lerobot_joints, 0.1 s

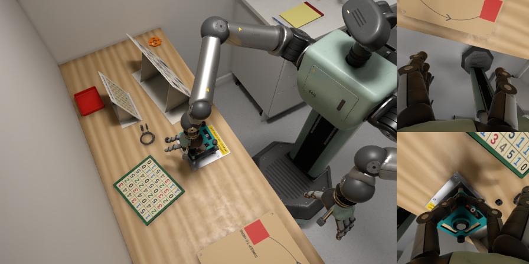R joints 119 27 -132 89 -64 23 -162, 599 -229 120, 3 -4 -100, 66 -75 5, 19, tips 0 -22 145, 23 103 128, 0 15 147, -23 103 128. L joints 151 47 -132 120 -78 36 -118, 440 282 278, 0 0 -100, 0 -100 0, 126, tips 0 76 145, 23 -74 147, 0 -74 147, -23 -74 147. Torso joints 697. Base. Camera 888 263 1222, -29 -43 -86, -80 61 -4
{"right_j1.pos": 118.9, "right_j2.pos": 27.0, "right_j3.pos": -131.7, "right_j4.pos": 89.5, "right_j5.pos": -63.5, "right_j6.pos": 23.1, "right_j7.pos": -162.2, "right_grip.pos": 15, "right_thumb_x.pos": 0.0, "right_thumb_y.pos": -22.1, "right_thumb_z.pos": 144.7, "right_index_x.pos": 23.0, "right_index_y.pos": 103.1, "right_index_z.pos": 128.5, "right_middle_x.pos": 0.0, "right_middle_y.pos": 14.5, "right_middle_z.pos": 147.0, "right_ring_x.pos": -23.0, "right_ring_y.pos": 103.1, "right_ring_z.pos": 128.5, "left_j1.pos": 150.8, "left_j2.pos": 47.2, "left_j3.pos": -131.8, "left_j4.pos": 119.9, "left_j5.pos": -77.9, "left_j6.pos": 36.1, "left_j7.pos": -118.1, "left_grip.pos": 100, "left_thumb_x.pos": 0.0, "left_thumb_y.pos": 75.7, "left_thumb_z.pos": 144.9, "left_index_x.pos": 23.0, "left_index_y.pos": -74.1, "left_index_z.pos": 146.5, "left_middle_x.pos": 0.0, "left_middle_y.pos": -74.1, "left_middle_z.pos": 146.5, "left_ring_x.pos": -23.0, "left_ring_y.pos": -74.1, "left_ring_z.pos": 146.5, "t1.pos": 696.8, "forward.pos": 0.0, "left.pos": 0.0, "turn_left.pos": 0.0}

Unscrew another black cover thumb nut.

{"right_j1.pos": 118.2, "right_j2.pos": 27.1, "right_j3.pos": -130.5, "right_j4.pos": 88.8, "right_j5.pos": -65.0, "right_j6.pos": 22.9, "right_j7.pos": -155.5, "right_grip.pos": 5, "right_thumb_x.pos": 0.0, "right_thumb_y.pos": -21.1, "right_thumb_z.pos": 144.7, "right_index_x.pos": 23.0, "right_index_y.pos": 103.4, "right_index_z.pos": 128.3, "right_middle_x.pos": 0.0, "right_middle_y.pos": 13.0, "right_middle_z.pos": 146.5, "right_ring_x.pos": -23.0, "right_ring_y.pos": 103.4, "right_ring_z.pos": 128.3, "left_j1.pos": 150.8, "left_j2.pos": 47.2, "left_j3.pos": -131.8, "left_j4.pos": 119.9, "left_j5.pos": -77.9, "left_j6.pos": 36.1, "left_j7.pos": -118.1, "left_grip.pos": 100, "left_thumb_x.pos": 0.0, "left_thumb_y.pos": 75.8, "left_thumb_z.pos": 144.9, "left_index_x.pos": 23.0, "left_index_y.pos": -74.1, "left_index_z.pos": 146.5, "left_middle_x.pos": 0.0, "left_middle_y.pos": -74.1, "left_middle_z.pos": 146.5, "left_ring_x.pos": -23.0, "left_ring_y.pos": -74.1, "left_ring_z.pos": 146.5, "t1.pos": 696.8, "forward.pos": 0.0, "left.pos": 0.0, "turn_left.pos": 0.0}
